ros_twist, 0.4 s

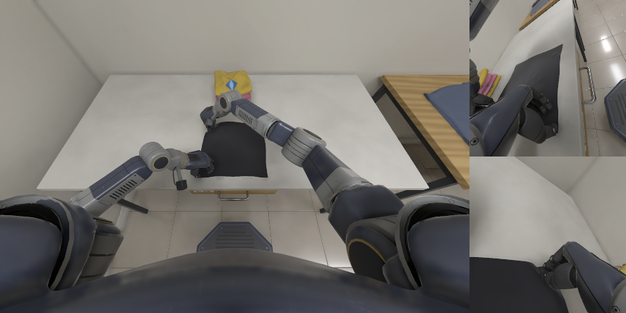R 608 120 815, 0 1 -100, 53 85 1, 0, tips 15 43 124, 22 51 126, 2 46 125, -13 47 122, -28 49 109. L 364 129 816, -2 3 -100, -52 85 4, 30, tips 15 -24 124, 21 -69 125, 4 -69 125, -13 -70 122, -28 -72 109. Base. Head 0 60. Camera 99 1 1415, 50 0 -87, 0 -100 0

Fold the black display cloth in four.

right_twist: {linear: {x: 0.000, y: 0.000, z: 0.000}, angular: {x: 0.00, y: 0.00, z: 0.00}}
right_gripper: {position: 0.000}
right_thumb: {thumb_x: 0.000, thumb_y: 0.000, thumb_z: 0.000}
right_index: {index_x: 0.000, index_y: 0.000, index_z: 0.000}
right_middle: {middle_x: 0.000, middle_y: 0.000, middle_z: 0.000}
right_ring: {ring_x: 0.000, ring_y: 0.000, ring_z: 0.000}
right_little: {little_x: 0.000, little_y: 0.000, little_z: 0.000}
left_twist: {linear: {x: 0.001, y: 0.001, z: 0.000}, angular: {x: -0.05, y: -0.04, z: 0.00}}
left_gripper: {position: 0.030}
left_thumb: {thumb_x: 0.000, thumb_y: 0.000, thumb_z: 0.000}
left_index: {index_x: 0.000, index_y: 0.000, index_z: 0.000}
left_middle: {middle_x: 0.000, middle_y: 0.000, middle_z: 0.000}
left_ring: {ring_x: 0.000, ring_y: 0.000, ring_z: 0.000}
left_little: {little_x: 0.000, little_y: 0.000, little_z: 0.000}
cmd_vel: {linear: {x: 0.000, y: 0.000}, angular: {z: 0.000}}
head: {pan: 0.00, tilt: 0.00}
